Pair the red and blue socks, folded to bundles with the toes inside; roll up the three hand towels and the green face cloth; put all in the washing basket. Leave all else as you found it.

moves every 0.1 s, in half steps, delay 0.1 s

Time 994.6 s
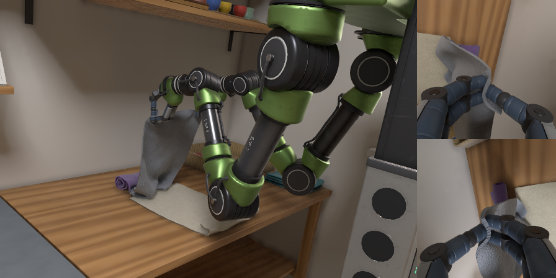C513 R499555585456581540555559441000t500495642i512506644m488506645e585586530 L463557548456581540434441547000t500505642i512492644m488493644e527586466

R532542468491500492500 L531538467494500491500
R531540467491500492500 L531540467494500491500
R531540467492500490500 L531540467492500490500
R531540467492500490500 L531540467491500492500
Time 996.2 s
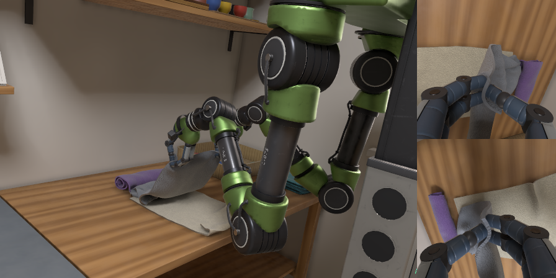C513 R521585563475594523565534432000t500495642i512506644m488506645e610592519 L485586526474594523425465556000t500505641i512492644m488493644e540592441

R531540475493500493500 L532540473494500491500
R532540473491500492500 L532540473494500491500
R529536474493500493500 L529538474493500493500
R519526481 L519526481
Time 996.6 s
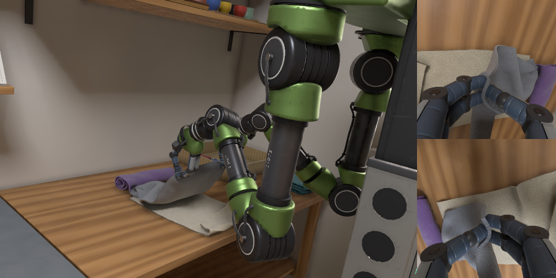C513 R526593558479596519566528431000t500495642i512506644m488506645e618593517 L490593521479596520423471557000t500505641i512492644m488493644e543593435

R511512490498500496500 L511512490
L505504496498500499500
L501500498
hold
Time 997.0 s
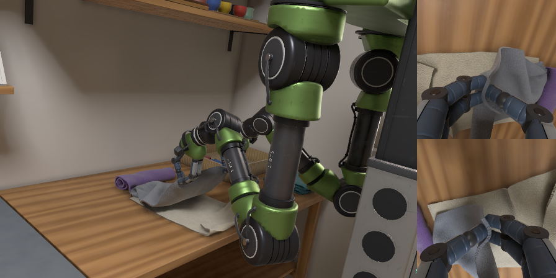C513 R528595557481597518567526430000t500495642i512506644m488506645e620592516 L492596520480596518423474558000t500505641i512492644m488493644e545592432

hold
R502478497 L505478496499500497500
R505458496498500499500 L506458494498500496500
R506442494497500498500 L506444494496500495500
